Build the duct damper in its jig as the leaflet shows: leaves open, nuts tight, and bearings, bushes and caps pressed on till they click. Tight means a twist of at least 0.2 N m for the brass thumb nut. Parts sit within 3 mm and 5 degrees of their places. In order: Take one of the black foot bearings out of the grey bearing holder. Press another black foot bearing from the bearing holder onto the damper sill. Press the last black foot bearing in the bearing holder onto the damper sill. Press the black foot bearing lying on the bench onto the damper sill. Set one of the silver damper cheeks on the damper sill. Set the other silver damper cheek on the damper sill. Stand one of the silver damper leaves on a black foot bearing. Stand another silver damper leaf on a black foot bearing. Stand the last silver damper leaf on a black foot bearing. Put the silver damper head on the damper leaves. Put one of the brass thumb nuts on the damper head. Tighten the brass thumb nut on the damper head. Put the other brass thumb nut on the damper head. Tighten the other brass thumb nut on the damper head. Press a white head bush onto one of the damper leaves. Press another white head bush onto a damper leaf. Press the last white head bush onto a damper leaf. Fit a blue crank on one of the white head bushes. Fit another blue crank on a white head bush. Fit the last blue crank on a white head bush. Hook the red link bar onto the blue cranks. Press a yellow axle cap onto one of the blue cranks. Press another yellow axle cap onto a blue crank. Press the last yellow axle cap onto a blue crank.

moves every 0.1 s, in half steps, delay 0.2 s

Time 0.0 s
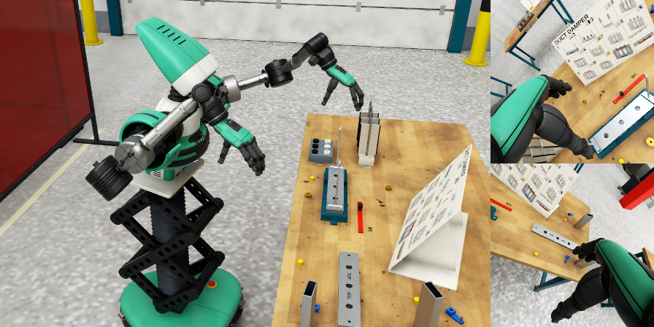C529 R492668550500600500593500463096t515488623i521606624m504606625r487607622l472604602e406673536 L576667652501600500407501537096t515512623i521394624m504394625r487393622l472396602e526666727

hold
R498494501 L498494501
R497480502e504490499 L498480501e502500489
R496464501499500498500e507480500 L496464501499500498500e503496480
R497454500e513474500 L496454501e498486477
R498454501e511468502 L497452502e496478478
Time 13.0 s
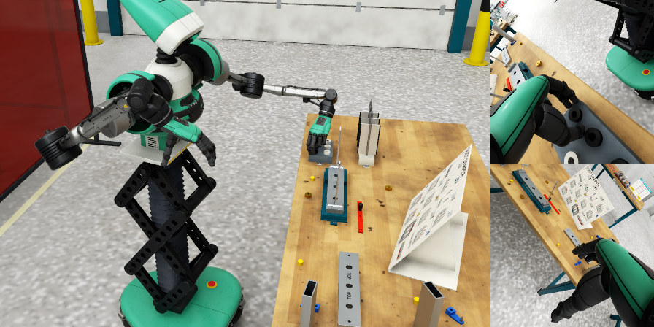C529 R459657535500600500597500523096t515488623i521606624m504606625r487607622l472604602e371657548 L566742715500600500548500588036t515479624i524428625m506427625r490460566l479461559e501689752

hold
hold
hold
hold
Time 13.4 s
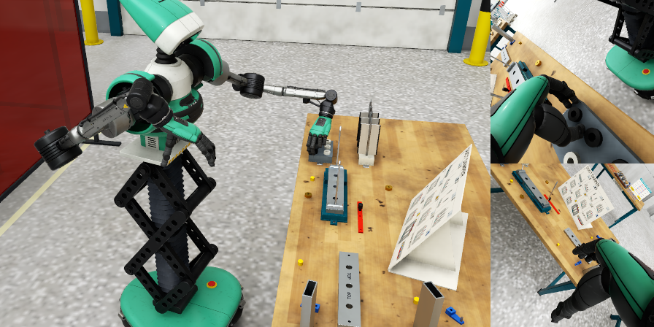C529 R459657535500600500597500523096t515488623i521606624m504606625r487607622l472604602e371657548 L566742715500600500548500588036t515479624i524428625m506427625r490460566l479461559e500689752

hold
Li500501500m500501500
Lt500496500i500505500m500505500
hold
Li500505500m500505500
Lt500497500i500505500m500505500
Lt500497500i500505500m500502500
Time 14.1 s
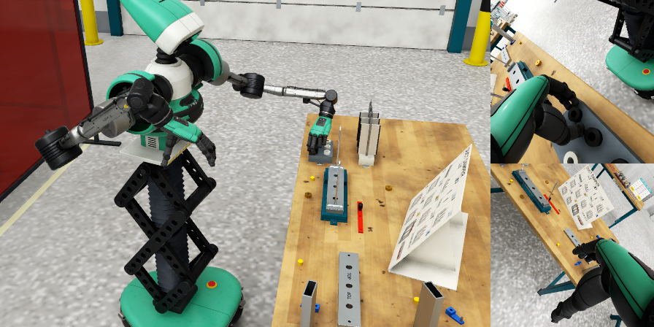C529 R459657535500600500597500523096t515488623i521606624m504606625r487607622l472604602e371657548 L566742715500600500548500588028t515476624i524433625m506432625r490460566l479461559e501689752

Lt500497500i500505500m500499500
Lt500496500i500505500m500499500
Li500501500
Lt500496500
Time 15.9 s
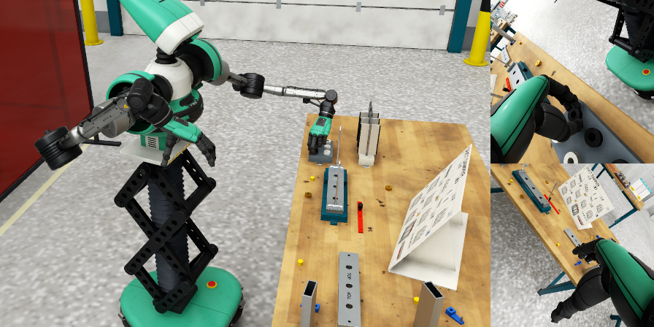C529 R459657535500600500597500523096t515488623i521606624m504606625r487607622l472604602e371657548 L565742715500600500548500588018t515470624i525440626m506434625r490459557l478459552e501689752

hold
L501492502r500499499l500499499
L501482502
L500466500
L500450500
L501436492500496500500
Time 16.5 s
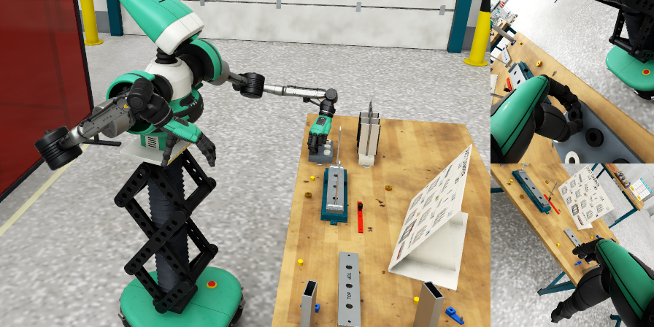C529 R459657535500600500597500523096t515488623i521606624m504606625r487607622l472604602e371657548 L566740715500600500548500588018t515470624i525440626m506434625r490458556l478458551e500688752

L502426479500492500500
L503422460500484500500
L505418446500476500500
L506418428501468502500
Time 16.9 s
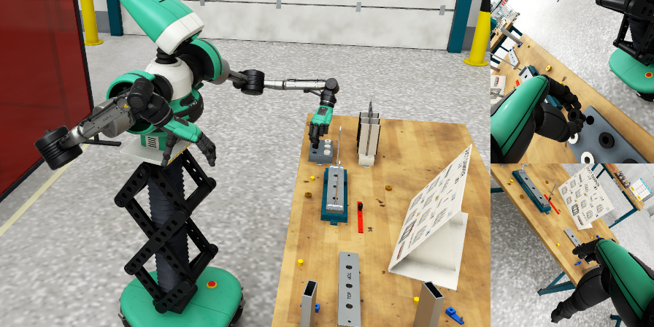C529 R459657535500600500597500523096t515488623i521606624m504606625r487607622l472604602e371657548 L566724711501600500542500591018t515470624i525440626m506435625r490458556l478458551e501685754

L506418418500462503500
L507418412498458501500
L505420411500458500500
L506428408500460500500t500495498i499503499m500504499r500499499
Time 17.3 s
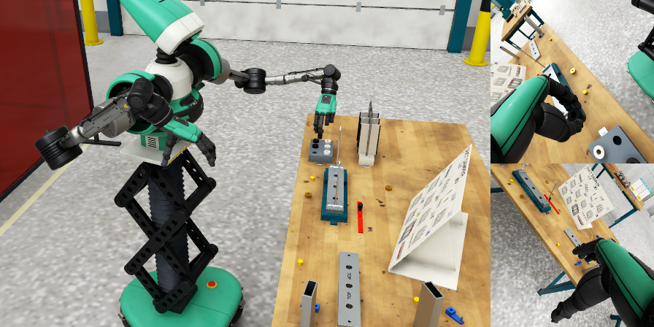C529 R459657535500600500597500523096t515488623i521606624m504606625r487607622l472604602e371657548 L567708697500600500521500598014t516468624i524443625m506435625r490458556l478458551e504683751

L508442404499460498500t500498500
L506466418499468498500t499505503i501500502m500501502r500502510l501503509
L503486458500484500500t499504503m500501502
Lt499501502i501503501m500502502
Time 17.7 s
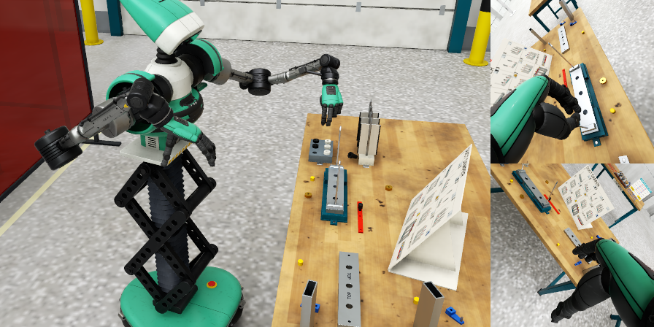C529 R459657535500600500597500523096t515488623i521606624m504606625r487607622l472604602e371657548 L569694677500600500491500600000t516460622i523447624m506442623r490458556l478458551e509682743

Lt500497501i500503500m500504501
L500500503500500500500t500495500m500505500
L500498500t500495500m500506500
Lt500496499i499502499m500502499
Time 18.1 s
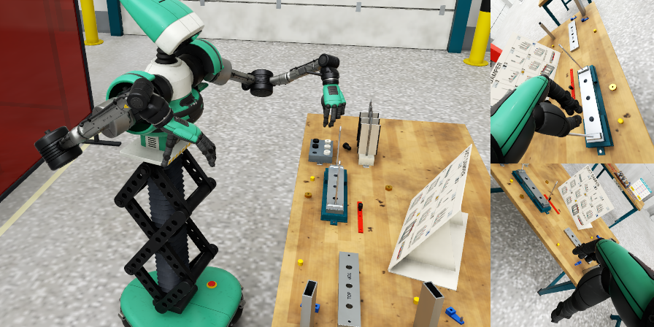C529 R459657535500600500597500523096t515488623i521606624m504606625r487607622l472604602e371657548 L569694674500600500487500599000t515461625i524449626m506444626r490460566l479461560e510682743

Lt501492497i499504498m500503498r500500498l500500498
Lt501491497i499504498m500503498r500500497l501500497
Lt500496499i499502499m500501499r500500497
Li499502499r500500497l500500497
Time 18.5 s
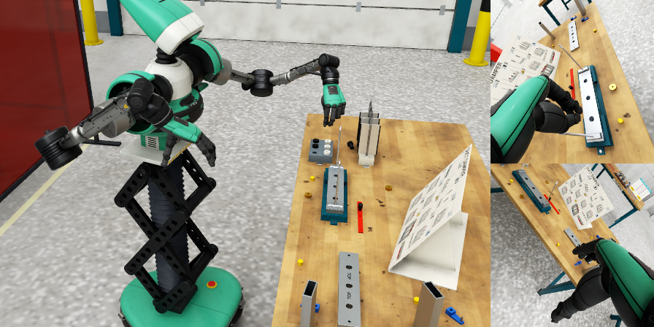C529 R459657535500600500597500523096t515488623i521606624m504606625r487607622l472604602e371657548 L569693674500600501487499599000t515457624i524450625m506448625r490460565l479461559e510682742

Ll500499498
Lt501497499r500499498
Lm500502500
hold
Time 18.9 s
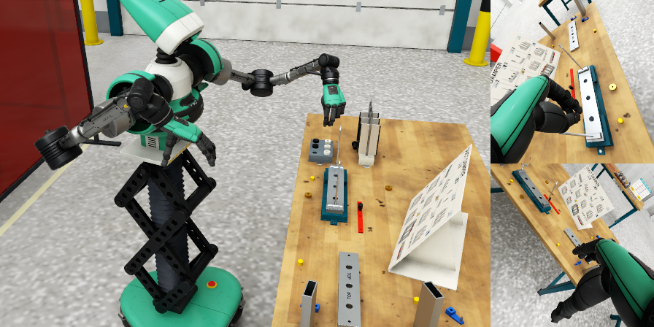C529 R459657535500600500597500523096t515488623i521606624m504606625r487607622l472604602e371657548 L569693674500600501487499599000t515457624i524449625m506448625r490460561l479460555e510682742

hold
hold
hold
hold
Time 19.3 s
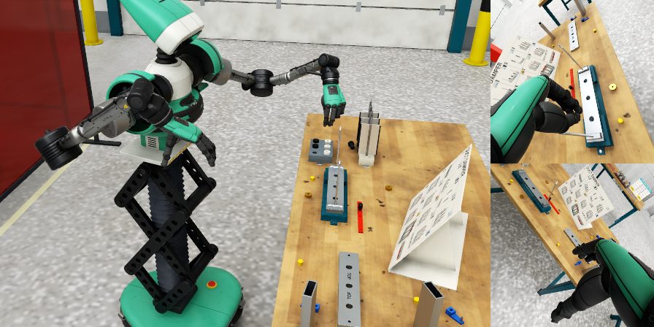C529 R459657535500600500597500523096t515488623i521606624m504606625r487607622l472604602e371657548 L569693674500600501487499599000t515458624i524449625m506448625r490459561l479460555e510682742

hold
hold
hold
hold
